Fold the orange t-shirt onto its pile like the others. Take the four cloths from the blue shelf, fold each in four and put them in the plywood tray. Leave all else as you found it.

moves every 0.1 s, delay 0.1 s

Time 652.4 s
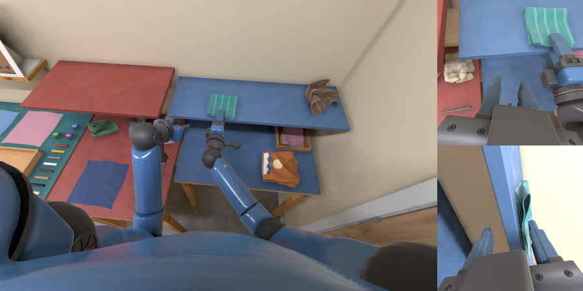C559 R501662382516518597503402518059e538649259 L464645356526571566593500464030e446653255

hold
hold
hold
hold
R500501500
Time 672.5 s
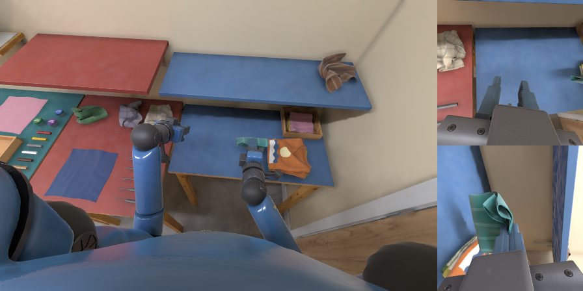C559 R531653344512529595503404529004e562651220 L464646356525571566593500464031e446653254

R500518500e500520500 L500518500e500520501
R500513500e499520501 L500513500e500519505
R500507500e499513501 L500507500e500513504
hold
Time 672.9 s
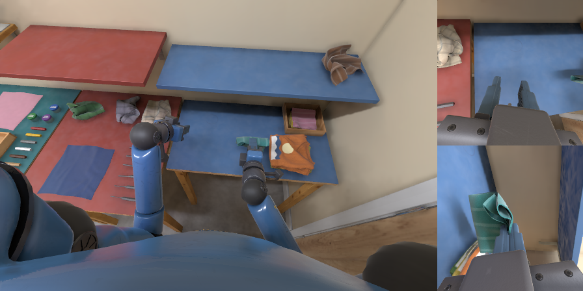C559 R531651344512529595503404529004e562650220 L464644355525571566593500464031e446652255

L500500500
hold
hold
hold
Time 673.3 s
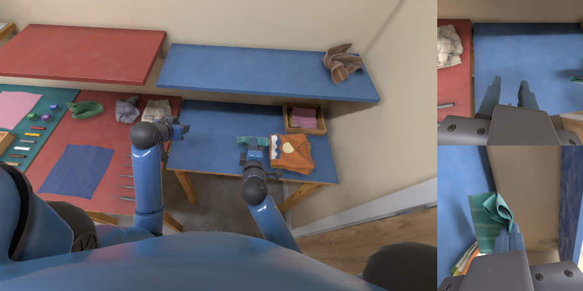C559 R531651344512529595503404529004e562651221 L464644356525571566593500464031e446653255

R518498512
R536495525499500500500
R543494529
R542495528
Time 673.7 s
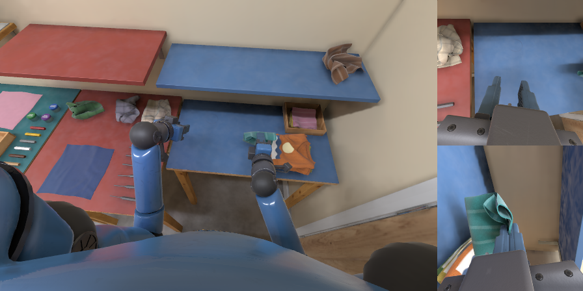C559 R543649353512530595503405530004e557652223 L464644356525571566593500464031e446653255

R541496527499500501500
R539496527
R538497527
R537498527
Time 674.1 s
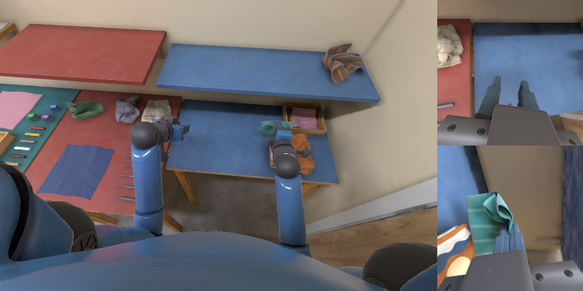C559 R561648365511531595504405530004e553653233 L464644356525571566593500464031e446653255

R536499526
R535500525
R535501525
R534502525
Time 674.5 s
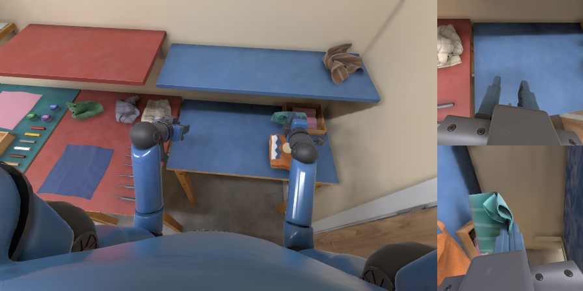C559 R577648377511531595504405530004e555653246 L464644356525571566593500464031e446653255

R534502525
R533502525
R530503524
R528503523
